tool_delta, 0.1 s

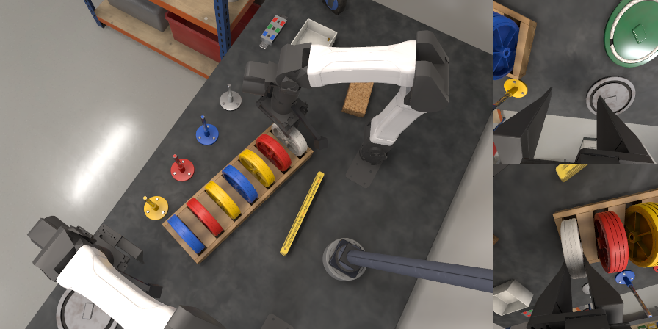R 105 871 383, -4 100 3, -72 -1 -69, 25. L -261 853 30, -1 100 -3, -54 -3 -84, 75. Camera 1779, -1 95 32, 100 1 0

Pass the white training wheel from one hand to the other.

R499501498500499500490 L500500500500500500477
